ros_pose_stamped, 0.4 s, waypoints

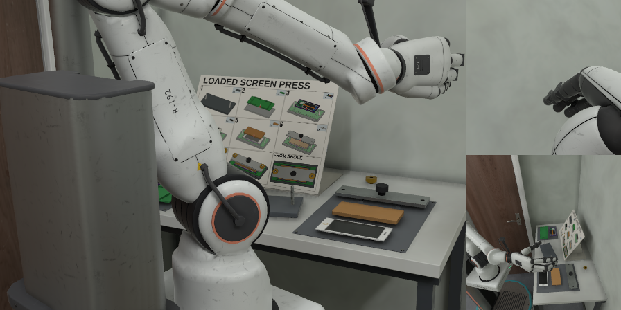R 569 -17 376, 72 69 -10, 69 -72 -1, 136, tips 21 -15 175, 30 149 177, 6 149 178, -18 150 173, -40 147 146. Base. Camera -528 -589 519, 70 66 -27, 68 -73 -3
pose: {position: {x: 0.5686, y: -0.0175, z: 0.3757}, orientation: {x: -0.688, y: -0.275, z: -0.622, w: 0.254}}
gripper: {position: 0.1363}
thumb: {thumb_x: 0.0212, thumb_y: -0.0155, thumb_z: 0.1753}
index: {index_x: 0.0299, index_y: 0.1485, index_z: 0.1770}
middle: {middle_x: 0.0056, middle_y: 0.1492, middle_z: 0.1779}
ring: {ring_x: -0.0178, ring_y: 0.1497, ring_z: 0.1727}
little: {little_x: -0.0399, little_y: 0.1470, little_z: 0.1458}
base: {forward: 0.0000, left: 0.0000, turn_left: 0.000}

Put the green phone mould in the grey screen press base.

pose: {position: {x: 0.5676, y: -0.0130, z: 0.3760}, orientation: {x: -0.688, y: -0.276, z: -0.622, w: 0.252}}
index: {index_x: 0.0299, index_y: 0.1484, index_z: 0.1770}
middle: {middle_x: 0.0056, middle_y: 0.1491, middle_z: 0.1780}
base: {forward: -0.0213, left: 0.0825, turn_left: 0.002}
